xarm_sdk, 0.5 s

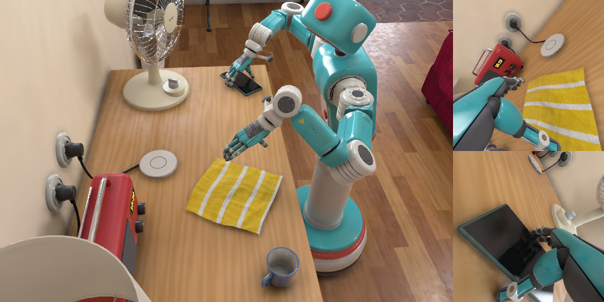R 346 -143 753, 0 6 -100, 86 52 3, 63, tips 10 -17 76, 14 78 77, 3 79 77, -8 80 75, -18 76 62. L 380 290 863, 5 -4 -100, -96 -26 -4, 63, tips 10 19 75, 13 -80 77, 3 -82 75, -8 -82 73, -19 -79 59. Camera 466 927 1507, -5 -70 -71, -100 6 0
right.set_servo_cartesian([346.4, -142.5, 753.1, 178.2, -3.0, 121.2])
right.set_gripper_position(850)
right.move_thumb(10.4, -17.0, 76.1)
right.move_index(13.7, 78.2, 76.6)
right.move_middle(2.6, 79.2, 77.3)
right.move_ring(-8.2, 79.7, 74.9)
right.move_little(-18.5, 76.4, 61.7)
left.set_servo_cartesian([380.2, 290.4, 863.2, -177.8, -2.9, -74.9])
left.set_gripper_position(850)
left.move_thumb(9.8, 19.2, 74.6)
left.move_index(13.3, -79.9, 77.0)
left.move_middle(2.6, -81.8, 75.4)
left.move_ring(-8.2, -81.8, 73.5)
left.move_little(-19.3, -79.0, 59.2)

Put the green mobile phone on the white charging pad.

right.set_servo_cartesian([347.5, -141.8, 757.0, 178.0, -2.7, 121.7])
right.move_thumb(10.4, -16.9, 76.1)
right.move_index(13.7, 78.4, 76.5)
right.move_middle(2.6, 79.1, 77.0)
right.move_ring(-8.3, 79.6, 75.0)
right.move_little(-18.7, 77.2, 61.0)
left.set_servo_cartesian([380.2, 290.3, 863.2, -177.8, -2.9, -74.9])
left.move_thumb(9.9, 19.4, 74.4)
left.move_index(13.8, -81.9, 74.1)
left.move_middle(2.6, -82.5, 75.1)
left.move_little(-19.5, -79.3, 59.7)
